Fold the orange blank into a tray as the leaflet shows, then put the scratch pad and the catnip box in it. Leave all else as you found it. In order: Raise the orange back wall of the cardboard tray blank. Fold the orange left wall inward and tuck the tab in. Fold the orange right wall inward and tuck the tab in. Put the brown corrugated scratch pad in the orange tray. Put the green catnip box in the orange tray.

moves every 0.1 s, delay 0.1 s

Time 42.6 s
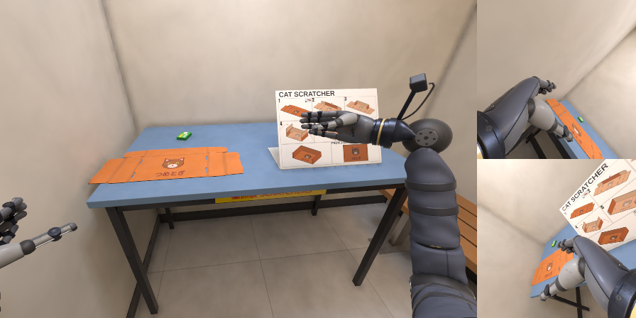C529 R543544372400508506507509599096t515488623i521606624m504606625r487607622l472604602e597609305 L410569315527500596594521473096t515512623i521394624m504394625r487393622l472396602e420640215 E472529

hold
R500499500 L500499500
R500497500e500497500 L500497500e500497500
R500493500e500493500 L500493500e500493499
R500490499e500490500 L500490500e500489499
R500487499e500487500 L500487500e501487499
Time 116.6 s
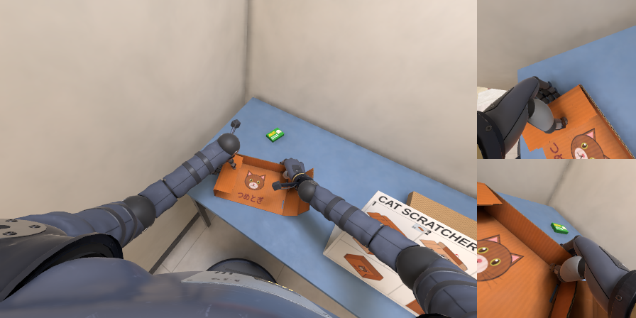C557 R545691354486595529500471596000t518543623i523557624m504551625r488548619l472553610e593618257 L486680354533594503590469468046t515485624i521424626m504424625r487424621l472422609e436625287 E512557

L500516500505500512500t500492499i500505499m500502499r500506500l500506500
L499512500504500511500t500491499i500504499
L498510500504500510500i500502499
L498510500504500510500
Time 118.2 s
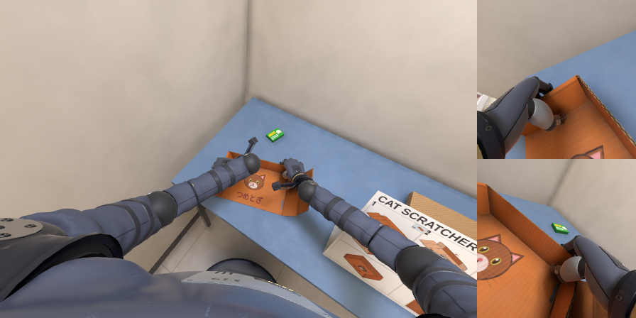C557 R545691354486595529500471596000t518543623i522557624m504551625r489547619l472553610e593618257 L484690355502599514594503467028t516476624i521434625m504432625r487436622l472434609e448624289 E512557

L496500501498500494500t500489498i500505499m500503500
L496500501498500494500t500488498m500503500r500502500
L496500501498500494500t500486497i499505499
L496500500497500494500t500484496i499506498m500503499r500502499l500501500
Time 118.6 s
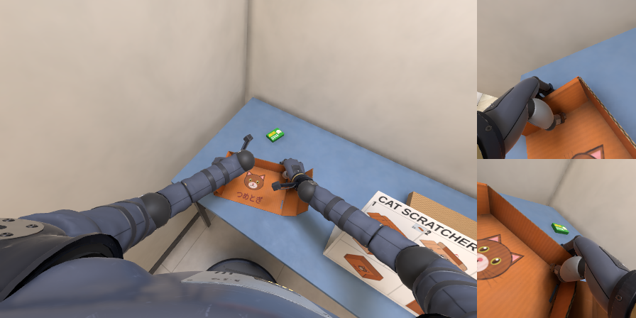C557 R545691354486595529500471596000t518543623i522557624m504551625r489547619l472553610e593618257 L484690355511599511594493467025t516475624i521436625m504435625r487436622l472436609e444624288 E512557

L497499500497500494500t500483495i499507498m500503499r500503499l500502500
L497499501498500494500t500483495m500503499
Rr501494496 L496499501498500493500t500481495i500507499r500502500
L496499501498500493500t501480494i500508498m500503499
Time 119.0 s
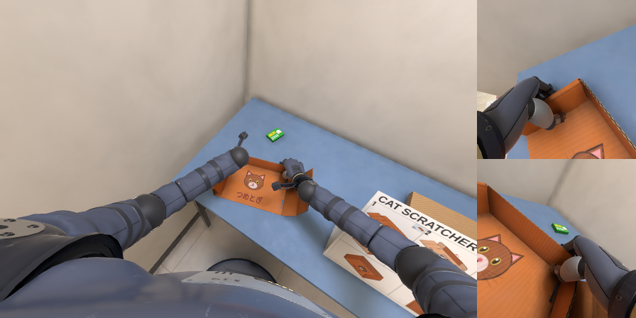C557 R545691354486595529500471596000t518543623i522557624m504551625r489547619l472553610e593618257 L484690355520598508593484467022t516474624i521437624m504436624r487438621l472438609e441625287 E512557

Lt501478494i500508498l500501500
Lt501477493i500510497m500504499r501503499
Lt501476492
Lt501475492i499511497m500505499
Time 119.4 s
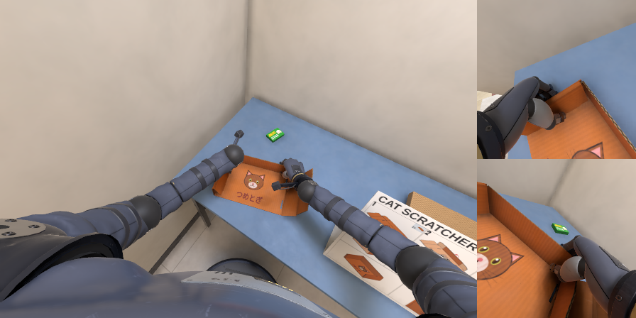C557 R545691354486595529500471596000t518543623i522557624m504551625r489547619l472553610e593618257 L483690355525596506592478467021t516474624i521437625m504437624r487438622l472438609e439625287 E512557

Lt501474491r500503499
L499500500502500506500t502473490i499512496
L500500499504499512500t502471490
L500499500503499509500
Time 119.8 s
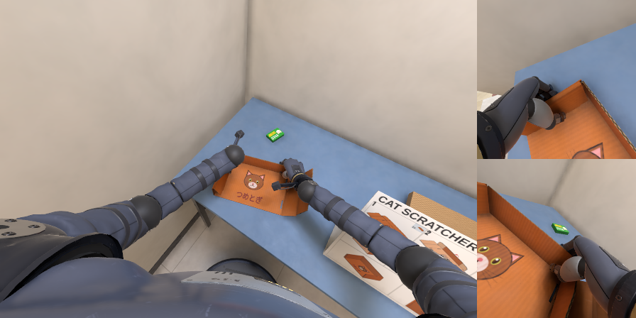C557 R545691354486595529500471596000t518543623i522557624m504551625r489547619l472553610e593618257 L483690355522597507592481467020t516473624i521438625m504438625r488438621l472439609e440625287 E512557

L499500500500500502500t502470489i500514495m500506497
L497500501499500497500
L496500500498500496500t502469488i499516495m501507497r500504499
L496500501498500496500t502468487i499516494
